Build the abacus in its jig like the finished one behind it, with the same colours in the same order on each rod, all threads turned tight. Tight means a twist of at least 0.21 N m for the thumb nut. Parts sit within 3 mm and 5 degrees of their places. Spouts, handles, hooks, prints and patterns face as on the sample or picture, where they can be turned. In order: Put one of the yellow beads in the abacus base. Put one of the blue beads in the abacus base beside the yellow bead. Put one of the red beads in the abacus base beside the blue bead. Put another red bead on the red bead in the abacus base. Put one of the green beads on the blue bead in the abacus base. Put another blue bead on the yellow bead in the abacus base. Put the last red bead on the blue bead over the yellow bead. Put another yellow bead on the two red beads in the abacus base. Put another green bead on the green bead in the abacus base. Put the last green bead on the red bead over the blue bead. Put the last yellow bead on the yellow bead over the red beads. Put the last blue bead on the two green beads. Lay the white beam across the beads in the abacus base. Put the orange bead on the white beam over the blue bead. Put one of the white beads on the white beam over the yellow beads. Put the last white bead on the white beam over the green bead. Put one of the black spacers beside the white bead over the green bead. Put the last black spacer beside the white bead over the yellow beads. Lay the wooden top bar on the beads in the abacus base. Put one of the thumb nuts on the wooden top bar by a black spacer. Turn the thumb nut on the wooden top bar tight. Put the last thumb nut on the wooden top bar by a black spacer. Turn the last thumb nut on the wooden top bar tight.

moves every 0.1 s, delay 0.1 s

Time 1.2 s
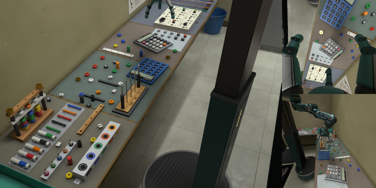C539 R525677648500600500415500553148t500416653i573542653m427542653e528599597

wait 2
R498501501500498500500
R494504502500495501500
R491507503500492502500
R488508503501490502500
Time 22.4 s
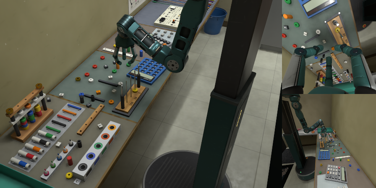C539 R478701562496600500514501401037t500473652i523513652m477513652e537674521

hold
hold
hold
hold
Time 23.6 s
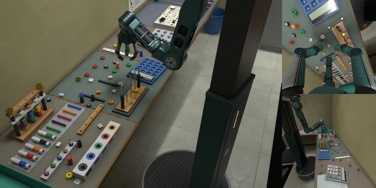C539 R484701574496600501502501400037t500473652i523513652m477513652e538674527

B509500441
B510499436
B511499430
B511499426
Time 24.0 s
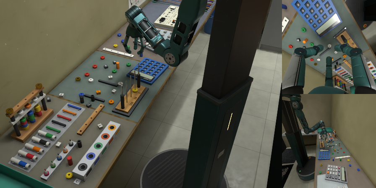C539 R495701590496600502484501401037t500473652i523513652m477513652e539674534

B512499422
B512499418
R501500500 B512499415
R501500500500501500500 B513499413
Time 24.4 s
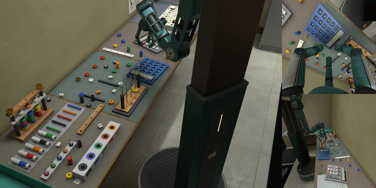C539 R512701608497600503461501408037t500473652i523513652m477513652e543674544

B513499412
B513499411
R500500501 B513499411
B513499412
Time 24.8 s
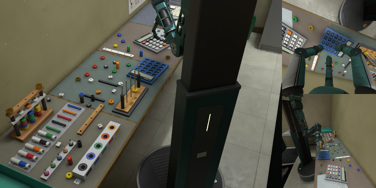C539 R536701623498600503439501421037t500473652i523513652m477513652e549674552

R500500500 B513499414
B513499416
B512499419
B511499422
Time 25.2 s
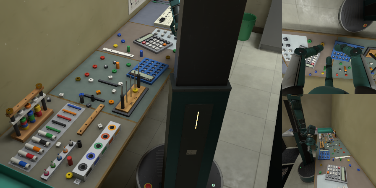C539 R561701631498600504422501438037t500473652i523513652m477513652e557674559

B511499427
B511499432
B509499438
B508499443
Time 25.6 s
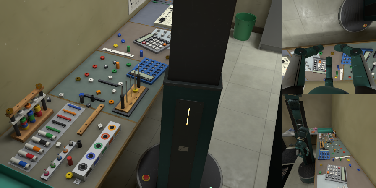C539 R583701632499600504411501455037t500473652i523513652m477513652e565674563

B507499450
B507499457
R499500500 B505499464
B504499472
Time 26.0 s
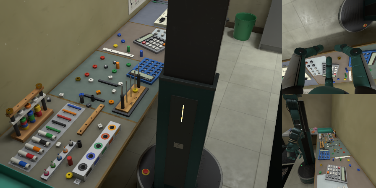C539 R597701631500600504406501467037t500473652i523513652m477513652e570674565

R499500500500499500500 B503499480
B502499488
R499499500
B503499504
